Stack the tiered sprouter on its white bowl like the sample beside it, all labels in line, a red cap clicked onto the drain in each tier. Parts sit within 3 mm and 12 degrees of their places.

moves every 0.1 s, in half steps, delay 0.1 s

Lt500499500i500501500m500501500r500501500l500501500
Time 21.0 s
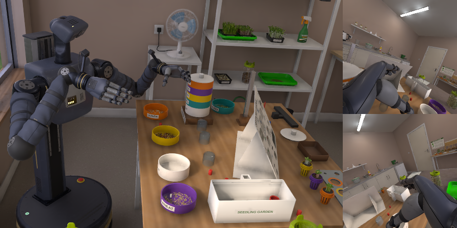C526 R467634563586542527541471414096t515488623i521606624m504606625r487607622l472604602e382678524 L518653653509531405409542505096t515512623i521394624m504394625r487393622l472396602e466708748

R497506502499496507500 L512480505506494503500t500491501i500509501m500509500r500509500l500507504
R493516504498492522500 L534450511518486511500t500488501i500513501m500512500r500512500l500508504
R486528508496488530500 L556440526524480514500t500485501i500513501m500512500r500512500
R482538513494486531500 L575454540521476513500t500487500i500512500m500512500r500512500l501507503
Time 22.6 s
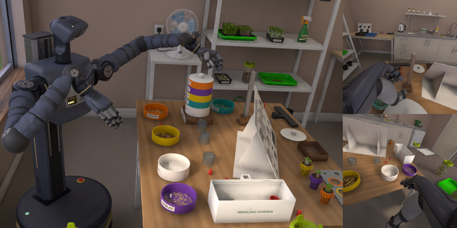C526 R451668574520594529583499444096t515488623i521606624m504606625r487607622l472604602e378668522 L574651702539576448413512452032t515475624i521430625m504428625r488427622l472425609e469640759

L552552572509472516500
L550558568509472516500
L547564568506472515500
L545570564506472515500
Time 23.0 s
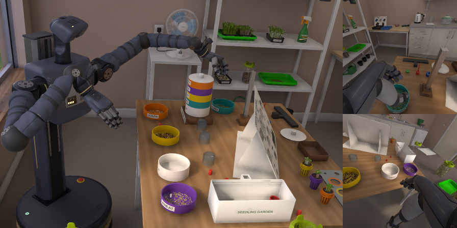C526 R451668574519594528583500444096t515488623i521606624m504606625r487607622l472604602e378668522 L585664717539583460423505436036t515478624i521428626m504428625r488427622l472425609e474634753

L543576561506474515500
L540580555504476516500
L537584550502476515500
L534588545502476515500
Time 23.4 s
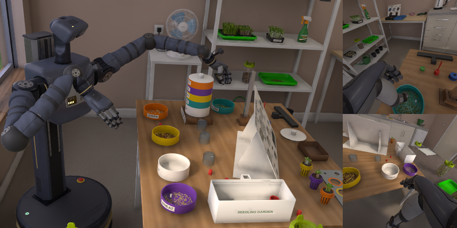C526 R451668574519594528583500444096t515488623i521606624m504606625r487607622l472604602e378668522 L593679729535588468435499424036t515478624i521428626m504428625r488427622l472425609e480633747

L530592538503476517500
L524598530503474517500
L515576519501480513500
L507534508
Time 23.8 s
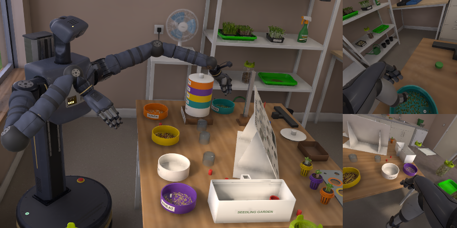C526 R452668574519594528583500444096t515488623i521606624m504606625r487607622l472604602e378668522 L599701737529592475451492413036t515478624i521428626m504428625r488427622l472425609e493641732

hold
L497496499
hold
R500500500 L500512500
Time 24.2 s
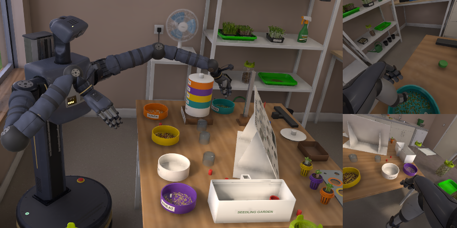C526 R451668574519594528583500444096t515488623i521606624m504606625r487607622l472604602e378668522 L599701737529593475451492413036t515478624i521428626m504428625r488427622l472425609e493642731

L501530502
L502542503
L501542502
L500534500
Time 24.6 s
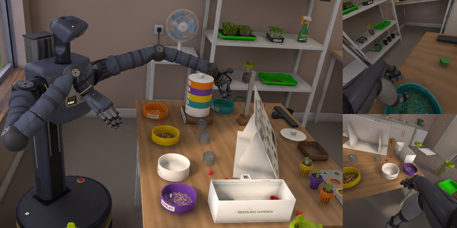C526 R451668574519594528583500444096t515488623i521606624m504606625r487607622l472604602e378668522 L600709737528593475451492413036t515478624i521428626m504428625r488427622l472425609e494645731

L500526500
L500516500
hold
hold
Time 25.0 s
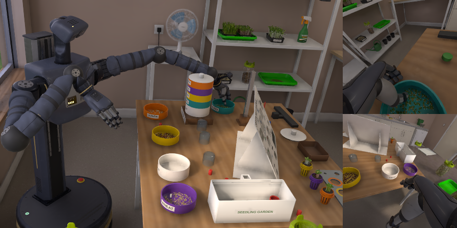C526 R451668574519594528583500444096t515488623i521606624m504606625r487607622l472604602e378668522 L600713737529593475451492413036t515478624i521428626m504428625r488427622l472425609e495646730

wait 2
Lt500494500i500505500m500505500r500505500l500504500
hold
Lt500494500i500506500m500505500r500505500l500505500
Lt500495500i500506500m500505500r500505500l500505500
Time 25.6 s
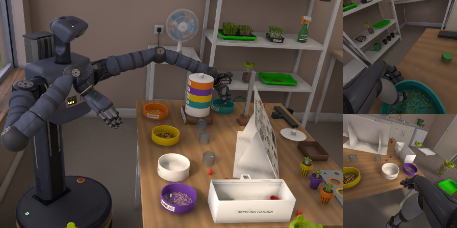C526 R451668574519594528583500444096t515488623i521606624m504606625r487607622l472604602e378668522 L600713737529593475451492413026t515473625i521432626m504432625r488432622l472429609e495646730

Lt500496500i500506500m500505500r500505500l500505500
Lt500496500i500506500m500505500r500505500l500505500
Lt500496500i500506500m500505500r500505500l500506500
Lt499495500i500506500m500505500r500505500l500506500
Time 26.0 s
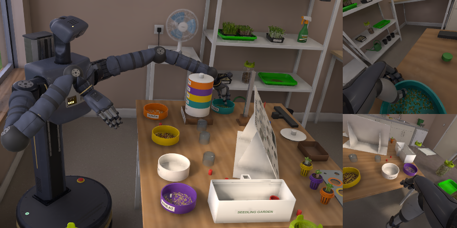C526 R451668574519594528583500444096t515488623i521606624m504606625r487607622l472604602e378668522 L600713737529593475451492413013t516468625i521441626m504439625r488439622l472436609e495646730

Lt499495500i500506500m500505500r500505500l500506500
Lt500495500i500507500m500505500r500505500l500506500
Lt500495500m500505500r500505500l500506500
Lt500495500i500503499m500505500r500505500l501505500
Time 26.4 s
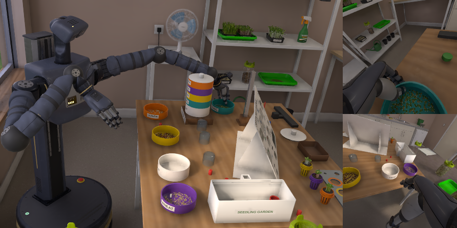C526 R451668574519594528583500444096t515488623i521606624m504606625r487607622l472604602e378668522 L600712737529593475451492413002t515462625i521446627m504445625r488445622l472444610e495646730

Lt501492497i499508497m500501499r500508500l501507500
Lt502479491i499514494m500503497
L500498500t504467483i498518492m500506496
L500490500t505464481i498517492m500506497r501506497
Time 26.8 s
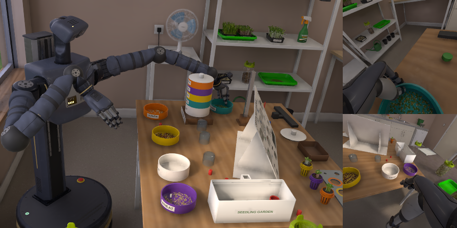C526 R451668574519594528583500444096t515488623i521606624m504606625r487607622l472604602e378668522 L600712737528593475451492413000t515462625i522450625m504448624r487451623l473451610e495646730

L500478500t504470485i497514493m501504498
L498464501i497517492m501505498
L498456501
L498468501t504469484i494518491m500506497
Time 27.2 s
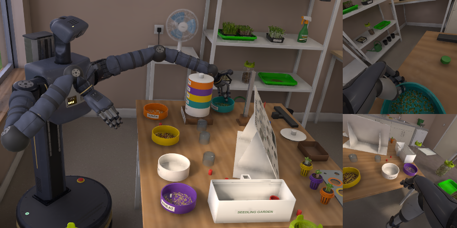C526 R451668574519594528583500444096t515488623i521606624m504606625r487607622l472604602e378668522 L600706737529593476451492413000t515460624i523448626m504448624r487452622l473451610e494644731

Lt505468483i496521490
hold
hold
L499498498
